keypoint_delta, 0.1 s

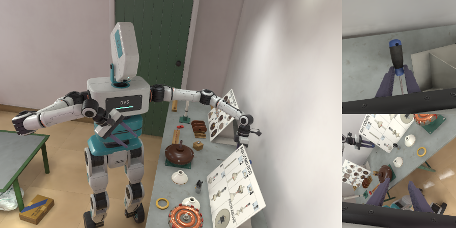R -117 706 988, 60 74 29, -57 65 -50, 56. L 504 929 1194, -2 98 -19, -8 -19 -98, 27. Base. Camera 1024, 5 48 87, 99 -11 0

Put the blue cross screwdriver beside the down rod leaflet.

R500500500 L500500500503505525498495473 B500500500
